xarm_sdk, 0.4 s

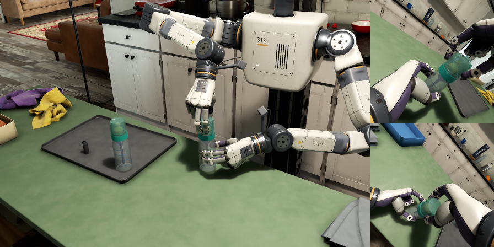R 568 -37 160, -2 0 -100, 98 22 -2, 44, tips 15 17 124, 25 75 125, 7 76 125, -10 43 56, -22 42 51. L 567 -31 70, 7 -96 -26, -100 -7 0, 47, tips 15 -16 124, 24 -78 125, 6 -78 125, -10 -43 56, -22 -41 51. Base. Camera 1406 463 686, -73 -50 -47, -55 84 -5
right.set_servo_cartesian([568.3, -37.3, 159.6, -178.9, -0.1, 102.6])
right.set_gripper_position(387)
right.move_thumb(14.9, 16.7, 124.4)
right.move_index(24.6, 74.9, 125.4)
right.move_middle(6.5, 76.1, 125.1)
right.move_ring(-9.8, 43.0, 56.2)
right.move_little(-21.7, 41.8, 50.7)
left.set_servo_cartesian([567.1, -31.2, 69.7, 179.4, -75.2, -85.3])
left.set_gripper_position(412)
left.move_thumb(15.0, -16.2, 124.2)
left.move_index(23.8, -77.7, 125.5)
left.move_middle(6.2, -77.9, 125.0)
left.move_ring(-10.4, -43.2, 56.2)
left.move_little(-22.1, -41.3, 50.8)
base.move(0.0, 0.0, 0.0)

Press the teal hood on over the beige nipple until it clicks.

right.set_servo_cartesian([569.1, -37.4, 154.7, -180.0, -0.1, 102.6])
right.set_gripper_position(253)
right.move_thumb(18.8, 55.2, 111.4)
right.move_index(22.1, 55.8, 120.9)
right.move_middle(5.5, 57.1, 119.1)
right.move_ring(-9.9, 43.3, 56.1)
right.move_little(-21.7, 41.8, 51.7)
left.set_servo_cartesian([567.2, -31.5, 69.7, 179.4, -75.2, -85.3])
left.set_gripper_position(279)
left.move_thumb(17.7, -49.0, 115.4)
left.move_index(21.8, -61.5, 122.4)
left.move_middle(5.8, -61.5, 120.0)
left.move_ring(-10.5, -43.4, 56.0)
left.move_little(-21.7, -41.3, 50.7)
base.move(0.0, 0.2, 0.0)
